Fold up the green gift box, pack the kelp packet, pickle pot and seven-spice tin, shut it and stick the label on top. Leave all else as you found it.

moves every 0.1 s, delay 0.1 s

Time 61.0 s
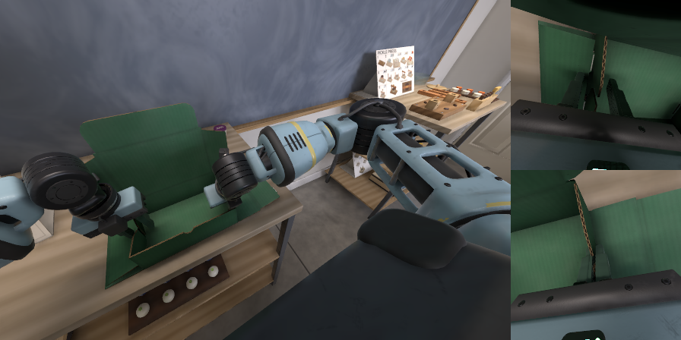C543 R474605334475586544587500549002e560546334 L426604307500599514587493548037e380554236

L496509498498499507500
L497506498499499502489e500497500
L495505497
L496505498500500499479
L495505497
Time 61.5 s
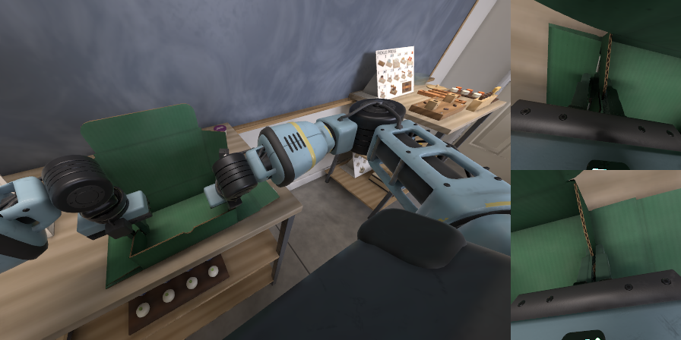C543 R474605334475586544587500549003e560546335 L423605305492599512587501549014e380552238

L495505498
hold
hold
hold
L496503499499500499514
L496498498
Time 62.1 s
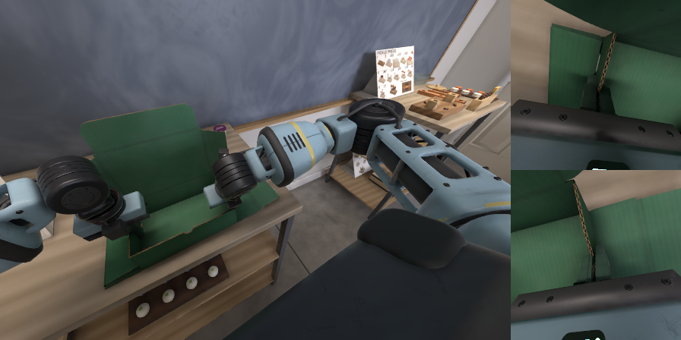C543 R474605334475586544587500549002e559546334 L423605305492599513587501549003e379552237

L499480497
R500504500500500499500 L503460496
L504453494
L503457494
L502474497e501484501
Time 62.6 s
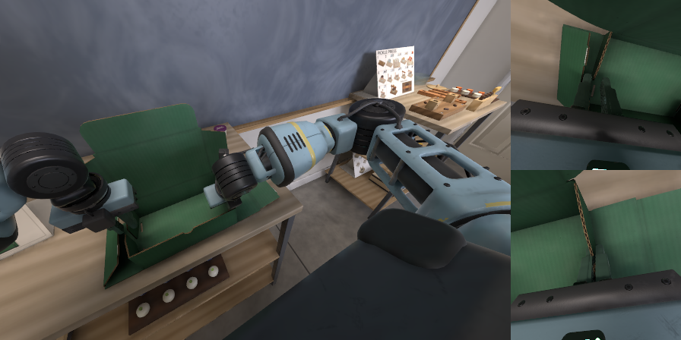C543 R474605334475586544587500549002e560546334 L423589302493599512587500549016e379544236

L501491500
hold
hold
hold
hold
